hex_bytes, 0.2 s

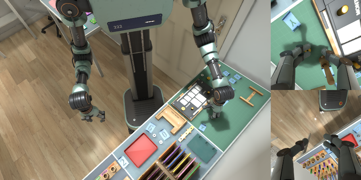R -298 867 322, 0 100 0, 99 0 12, 41, tips 0 -30 145, 12 28 147, -12 28 147. L 360 1025 404, -1 100 0, -20 0 98, 28, tips 0 23 145, 12 -22 146, -12 -22 147. Base. Camera 1069, -8 87 49, 100 10 0

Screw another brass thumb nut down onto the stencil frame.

800800800800800800ABC8008008008008008008008008007A67278257FE7FA460C65800800800800800800800800800800800800
